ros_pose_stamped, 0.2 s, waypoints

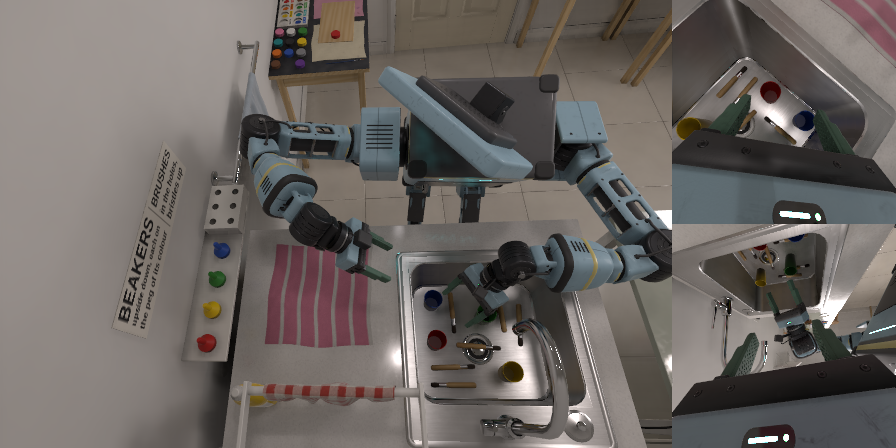R 430 -221 1145, 13 76 -64, -99 3 -17, 75. L 478 -27 963, 33 -49 -81, -84 -54 -2, 88. Base. Camera 743 -216 1975, -44 -14 -89, -9 99 -11
right_pose: {position: {x: 0.4302, y: -0.2206, z: 1.1454}, orientation: {x: -0.656, y: 0.624, z: 0.237, w: 0.353}}
right_gripper: {position: 0.0750}
left_pose: {position: {x: 0.4784, y: -0.0271, z: 0.9629}, orientation: {x: 0.834, y: -0.457, z: 0.276, w: 0.140}}
left_gripper: {position: 0.0880}
base: {forward: 0.0000, left: 0.0000, turn_left: 0.000}

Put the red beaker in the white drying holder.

right_pose: {position: {x: 0.4302, y: -0.2207, z: 1.1454}, orientation: {x: -0.656, y: 0.624, z: 0.238, w: 0.353}}
left_pose: {position: {x: 0.4859, y: -0.0326, z: 0.9336}, orientation: {x: 0.817, y: -0.511, z: 0.232, w: 0.133}}
left_gripper: {position: 0.0855}
base: {forward: -0.0003, left: 0.0000, turn_left: 0.000}
